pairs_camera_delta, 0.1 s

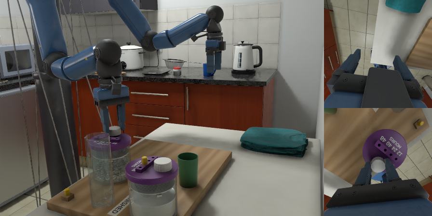R -145 57 945, 4 97 25, -86 16 -48, 39. L 227 -171 1353, 4 97 25, -44 24 -87, 94. Base. Camera 456, -4 -97 -25

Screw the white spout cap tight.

R: position x=-1 y=+0 z=+0 rotation rx=+0.9 ry=+22.8 rz=+5.8 grip=-10 | L: position x=+0 y=+0 z=+0 | base forward=+0 left=+0 turn_left=+0.0
